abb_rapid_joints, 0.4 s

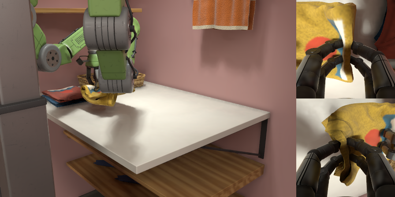R joints -44 -1 27 94 145 133 93, 358 155 905, 1 33 -95, 4 94 33, 0, tips 18 -9 148, 18 7 148, -18 13 147, -18 -6 148. L joints 21 -35 60 88 121 150 8, 362 293 884, 0 -5 -100, 2 100 -5, 2, tips 18 8 146, 18 -9 146, -18 -9 145, -18 10 147. Torso joints 743. Base. Camera -351 -797 1193, 66 70 -27, 73 -68 -1
T_ROB_R: MoveAbsJ [-44.4,-1.3,26.8,93.9,144.9,132.6,93.0], vmax, fine, tool0;
T_ROB_R: g_MoveTo 0.0;
T_ROB_R: Set_thumb [18.1,-8.6,147.5];
T_ROB_R: Set_index [18.4,7.1,147.7];
T_ROB_R: Set_middle [-18.4,12.8,146.8];
T_ROB_R: Set_ring [-18.4,-6.1,147.9];
T_ROB_L: MoveAbsJ [20.9,-35.4,59.7,88.0,121.3,149.6,7.6], vmax, fine, tool0;
T_ROB_L: g_MoveTo 1.5;
T_ROB_L: Set_thumb [18.4,8.3,146.4];
T_ROB_L: Set_index [18.4,-9.2,145.6];
T_ROB_L: Set_middle [-18.4,-9.4,145.3];
T_ROB_L: Set_ring [-18.4,10.0,146.7];
Set_torso [743.0];
Set_base [0.0,0.0,0.0];

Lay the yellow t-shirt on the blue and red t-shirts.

T_ROB_R: MoveAbsJ [-46.7,0.9,25.9,92.2,145.1,131.2,95.8], vmax, fine, tool0;
T_ROB_R: g_MoveTo 0.4;
T_ROB_R: Set_thumb [18.2,18.1,131.3];
T_ROB_R: Set_index [18.4,-31.8,121.4];
T_ROB_R: Set_middle [-18.4,-25.3,124.0];
T_ROB_R: Set_ring [-18.4,31.8,121.3];
T_ROB_L: MoveAbsJ [24.3,-35.1,60.6,86.6,121.4,149.4,4.3], vmax, fine, tool0;
T_ROB_L: g_MoveTo 0.0;
T_ROB_L: Set_thumb [18.2,-16.2,132.1];
T_ROB_L: Set_index [18.4,23.7,125.6];
T_ROB_L: Set_middle [-18.4,23.6,124.6];
T_ROB_L: Set_ring [-18.4,-25.0,124.7];
